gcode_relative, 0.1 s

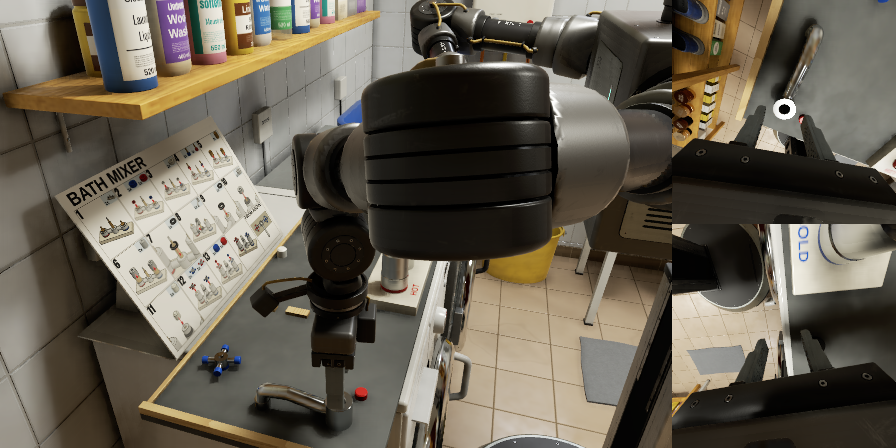R 340 -170 897, 0 0 -100, 99 13 0, 47. L 419 384 934, 0 0 -100, 20 -98 0, 50. Base. Camera 274 831 1407, 27 -84 -47, -95 -31 -1

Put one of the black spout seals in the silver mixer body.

T1 G91 G1 X0.4 Y-0.2 Z1.4
